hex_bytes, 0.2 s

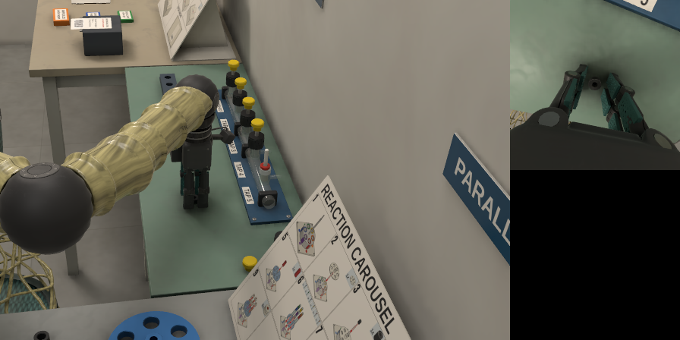R -72 861 1121, 0 100 0, 21 0 -98, 36. Camera 881, 4 58 82, 100 -7 0

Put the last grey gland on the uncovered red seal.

8007F7808800800800E10
